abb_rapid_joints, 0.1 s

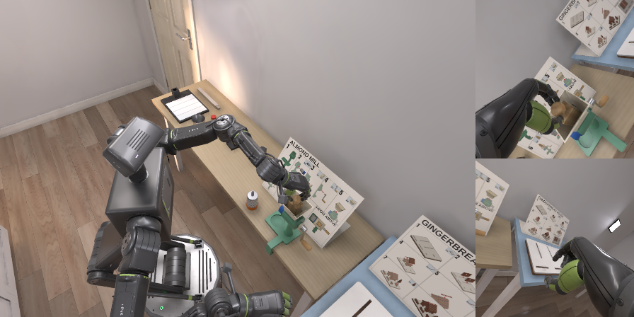R joints -43 78 56 126 56 -48 36, 461 -414 242, 47 -1 -88, 88 -1 47, 22, tips 15 21 124, 15 73 126, 6 43 74, -10 41 66, -22 39 60. L joints 108 -1 -88 66 66 -88 71, 583 -70 291, 8 6 -100, -99 -8 -8, 27, tips 15 -27 124, 23 -69 125, 5 -68 125, -10 -43 56, -22 -42 51. Torso joints 354. Base. Camera 313 -629 1166, 6 66 -75, 100 -9 0
T_ROB_R: MoveAbsJ [-42.5,78.0,56.0,126.0,55.9,-48.5,36.4], vmax, fine, tool0;
T_ROB_R: g_MoveTo 21.6;
T_ROB_R: Set_thumb [15.0,21.4,123.9];
T_ROB_R: Set_index [15.4,72.7,125.6];
T_ROB_R: Set_middle [6.1,43.2,74.0];
T_ROB_R: Set_ring [-10.1,40.6,66.5];
T_ROB_R: Set_little [-21.6,39.0,59.7];
T_ROB_L: MoveAbsJ [108.1,-1.3,-88.2,66.5,65.6,-87.7,70.7], vmax, fine, tool0;
T_ROB_L: g_MoveTo 26.8;
T_ROB_L: Set_thumb [14.6,-26.6,123.9];
T_ROB_L: Set_index [23.0,-68.9,125.0];
T_ROB_L: Set_middle [5.4,-67.9,124.8];
T_ROB_L: Set_ring [-10.3,-43.1,55.9];
T_ROB_L: Set_little [-22.0,-42.4,51.0];
Set_torso [354.1];
Set_base [0.0,0.0,0.0];

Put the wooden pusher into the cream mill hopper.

T_ROB_R: Set_thumb [14.9,21.4,123.9];
T_ROB_R: Set_index [15.2,71.6,125.6];
T_ROB_R: Set_middle [6.1,43.4,74.6];
T_ROB_R: Set_little [-21.3,39.0,59.8];
T_ROB_L: g_MoveTo 46.1;
T_ROB_L: Set_thumb [14.6,-16.0,123.9];
T_ROB_L: Set_index [23.3,-79.3,125.0];
T_ROB_L: Set_middle [5.9,-77.4,124.8];
T_ROB_L: Set_ring [-10.3,-40.6,59.4];
T_ROB_L: Set_little [-21.0,-39.9,54.5];
